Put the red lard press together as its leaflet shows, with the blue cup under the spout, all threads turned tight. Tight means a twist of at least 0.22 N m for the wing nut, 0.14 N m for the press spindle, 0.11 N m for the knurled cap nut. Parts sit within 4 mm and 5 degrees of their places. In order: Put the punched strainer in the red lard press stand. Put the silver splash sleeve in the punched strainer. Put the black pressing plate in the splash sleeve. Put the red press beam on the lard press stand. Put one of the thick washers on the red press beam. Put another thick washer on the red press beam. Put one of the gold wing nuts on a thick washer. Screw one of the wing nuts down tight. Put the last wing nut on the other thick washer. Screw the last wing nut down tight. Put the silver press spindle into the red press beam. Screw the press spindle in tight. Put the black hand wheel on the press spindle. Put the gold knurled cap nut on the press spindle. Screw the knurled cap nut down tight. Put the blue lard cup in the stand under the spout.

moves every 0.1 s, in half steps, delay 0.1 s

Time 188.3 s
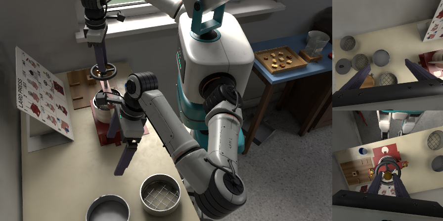C546 R447666472500600500510500401039e468613543 L470673377467594490470500595128e536630326

R500500500502394500500
R500500498500402500476e496510496
R500500500500438500500
hold
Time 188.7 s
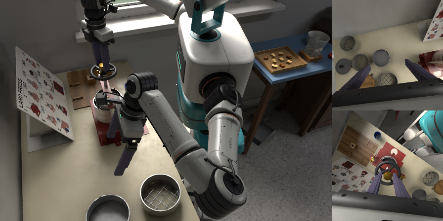C546 R447666472500600500577500436039e466617543 L470673377467594490470500595128e536630326

hold
hold
hold
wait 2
R500502500500544500500
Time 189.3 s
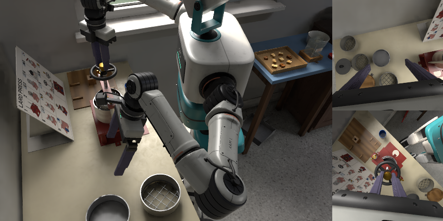C546 R447666472500600500583500444029e466617543 L470673377467594490470500595128e536630326

R500502500500588500500
R500502500500604500500
R498502500500606500500
R498502500500606500500e510476501
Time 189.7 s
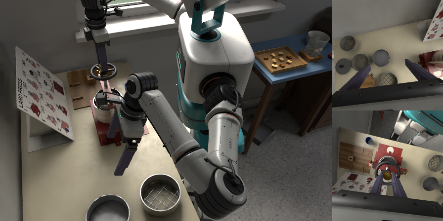C546 R447666472500600500534500406029e467615543 L470673377467594490470500595128e536630326

R498502502500606500500
R498502502500606500500
R498502502500604500500
R498502502500604500500
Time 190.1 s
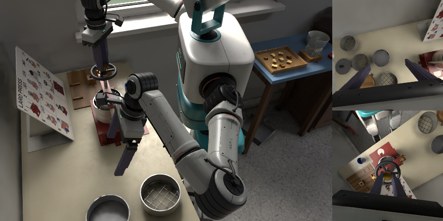C546 R447666472500600500456500410029e469611543 L470673377467594490470500595128e536630326

R498502502500606500500e510476499
R500502502500606500500
R500502504502606500500
R500502504502606500500
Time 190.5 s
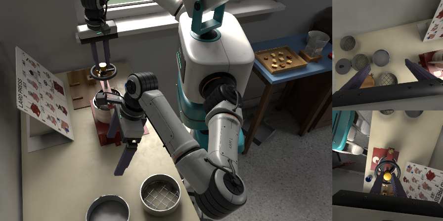C546 R447666472500600500405500468029e471606543 L470673377467594490470500595128e536629326

R500502504500606500500e514476497
R500502504500604500500
R500502504502604498500
R502502504502606498500e514474495
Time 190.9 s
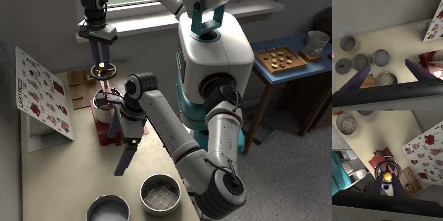C546 R447666472500600500411500546029e473602543 L470673377467594490470500595128e536630326

R502502504500606500500
R502502502500606498500
R502502502500606498500
R502502502500604498500e519472491
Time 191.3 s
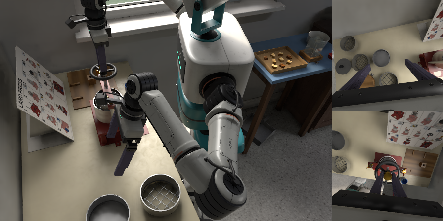C546 R447666472500600500471500596029e476597541 L470673377467594490470500595128e536630326

R502502502500604498500
R502502502500606498500
R502502502500606500500
R502502500500604500500
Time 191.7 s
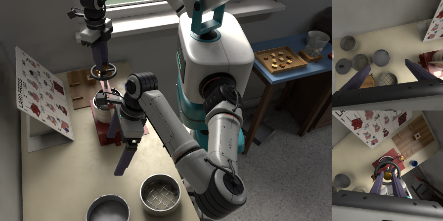C546 R447666472500600500548500587029e480591539 L470673377467594490470500595128e536630326

R502502500500604500500e525468480
R502502500500606500500
R502502500500598500510
R502502500500560500500
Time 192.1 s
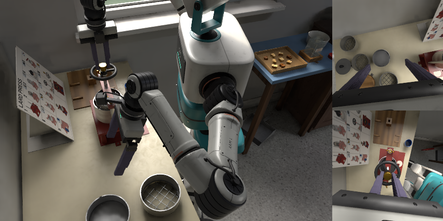C546 R447666472500600500596500527029e485584535 L470673377467594490470500595128e536630326

R500502500500522500500
hold
hold
hold
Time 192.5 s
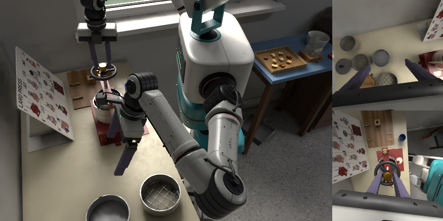C546 R447667473500600500600500509039e487582534 L470673377467594490470500595128e536630326

R500498498500492500500
R500498498500454500500
R500500500500416500500
R500500502500398500500
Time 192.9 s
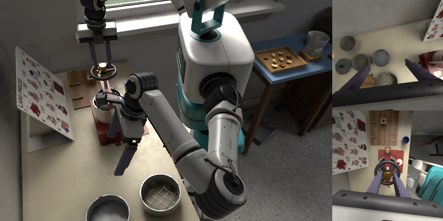C546 R447666472500600500595500532039e486584535 L470673377467594490470500595128e536630326

R500500500500394500500
R500500500500394500500e481524513
R500500500500396500500
R500500500500396500500
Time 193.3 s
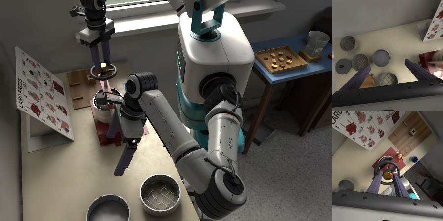C546 R447666472500600500543500590039e481590539 L470673377467594490470500595128e536630326

R500502500500394500500
R500500500500394500500
R500500500500396500500e487522509
R498500500500396500500
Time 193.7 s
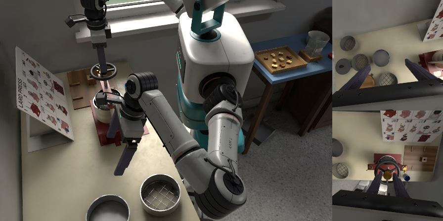C546 R447666472500600500466500594039e477596541 L470673377467594490470500595128e536630326

R500502500500394500500
R500500500500394500500
R500500500500396500500e490520505
R500500500500396500500
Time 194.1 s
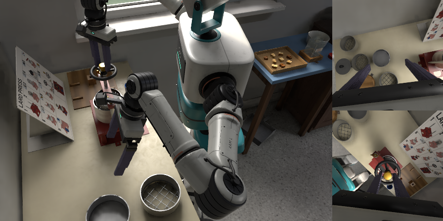C546 R447667472500600500409500541039e473601542 L470673377467594490470500595128e536630326

R500500500500394500500
R500500500500394500500
R500502500500396500500e490518501
R500500500500396500500
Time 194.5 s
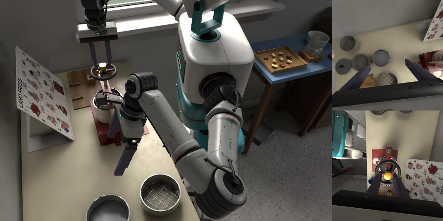C546 R447667472500600500407500463039e471606543 L470673377467594490470500595128e536630326

R500500500500394500500
R500502500502394500500
R500500500502394500500e494516498
R500500500500394500500
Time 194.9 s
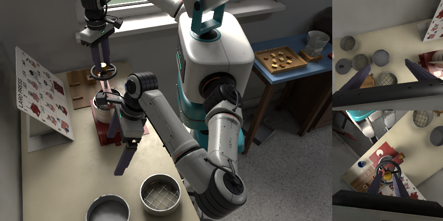C546 R447667472500600500461500408039e469611543 L470673377467594490470500595128e536630326

R500500500500396500500
R500500500500396500500
R500500500500394500500e494512498
R500500500500394500500
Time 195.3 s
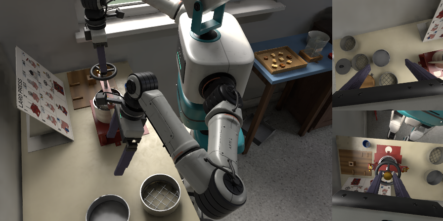C546 R447667472500600500539500408039e467615543 L470673377467594490470500595128e536630326

R500500500500402500476
R500500500500440500500
R500502500500478502500
hold
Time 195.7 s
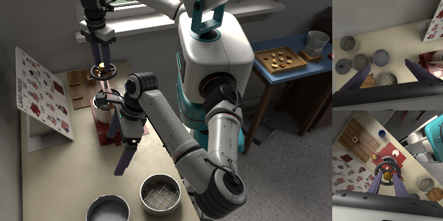C546 R447667472500600499583499444038e466618543 L470673377467594490470500595128e536630326

R500500500
hold
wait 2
R500500500500546500500
R500500500500590500500e506482500
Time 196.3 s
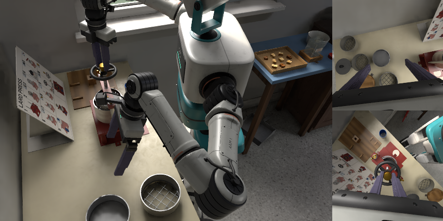C546 R447667472500600499583500444029e466618543 L470673377467594490470500595128e536630326

R500500500500604500500
R498500500500604498500
R498500502500606498500
R498500502500606500500e510476501
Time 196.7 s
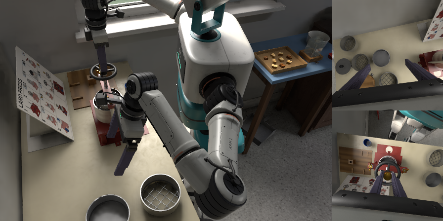C546 R447667472500600500525500403029e467615543 L470673377467594490470500595128e536630326

R498500502500606500500
R498500502500606500500
R498500502500606500500
R498500502500606500500
